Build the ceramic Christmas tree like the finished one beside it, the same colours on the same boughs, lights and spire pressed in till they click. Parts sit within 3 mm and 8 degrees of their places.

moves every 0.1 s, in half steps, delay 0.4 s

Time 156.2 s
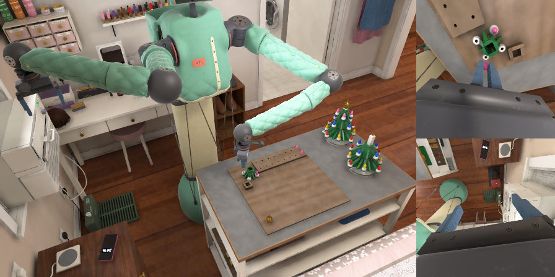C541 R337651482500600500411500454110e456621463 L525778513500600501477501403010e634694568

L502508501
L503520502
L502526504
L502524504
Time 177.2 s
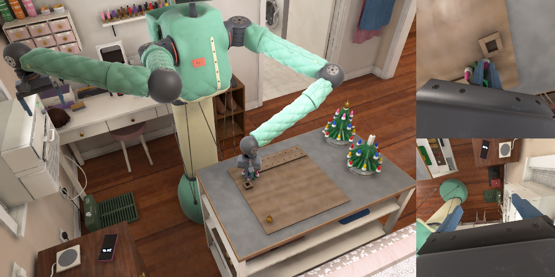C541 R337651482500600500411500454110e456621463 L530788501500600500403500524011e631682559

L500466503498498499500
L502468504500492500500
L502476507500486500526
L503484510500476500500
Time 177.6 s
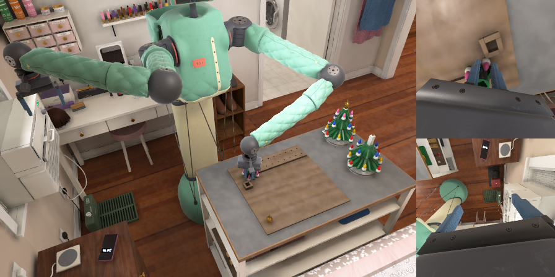C541 R337651482500600500411500454110e456621463 L531788502499600500403499524024e631682560

L502486511500466500500
L503490512500462500500e502510507
L503490512500460500500e504508508
L503490512500460500500
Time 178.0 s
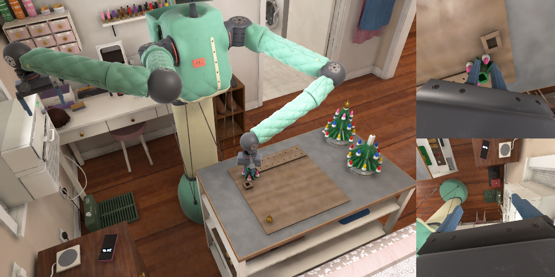C541 R337651482500600500411500454110e456621463 L531782502500600500402500519024e632680561

L504490515500462500500
L504492515500462500500
L504492515500462500500
L504492515500462500500
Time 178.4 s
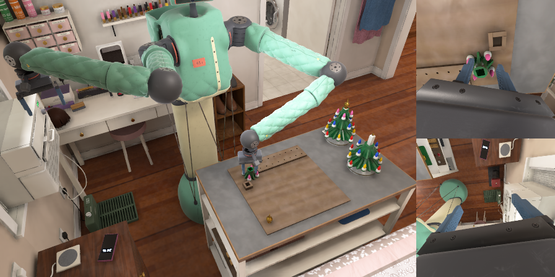C541 R337651483500600500411500454110e456621463 L531780504500600500400500493050e634681563

L505492514500468500500e506508509
L505492516500480500500
L506490519
hold
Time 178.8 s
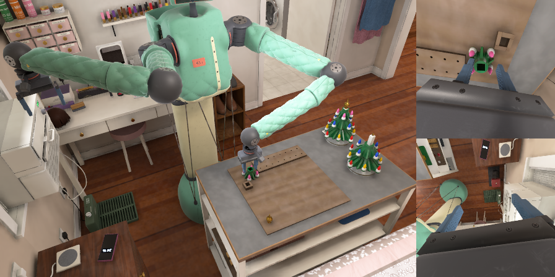C541 R337651483500600500411500454110e456621463 L532779506500600500406500466050e636684566

L501496508
hold
L500498503
L502500501
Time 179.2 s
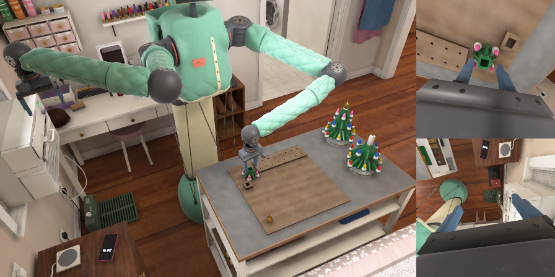C541 R337651482500600500411500454110e456621463 L533778509500600500412500452050e637685569

L500510500
L499522502
L498526503
L499524504
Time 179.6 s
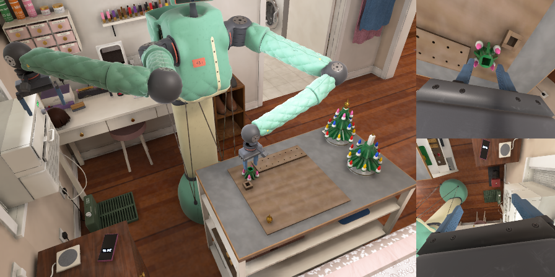C541 R337651482500600500411500454110e456621463 L533777510500600500412500452050e638684569

L500516503
L502510501
L502502501
hold
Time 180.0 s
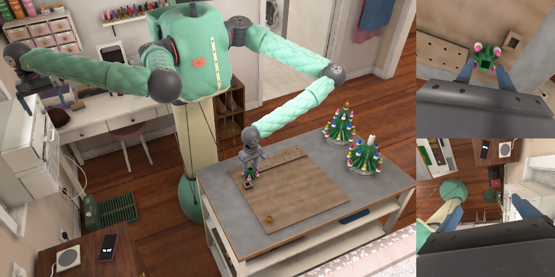C541 R337651482500600500411500454110e456621463 L533781510500600500412500452050e637687569

L500496503499500502460
L500496503500500500460
L500498503500500500460
L500498503500500500490
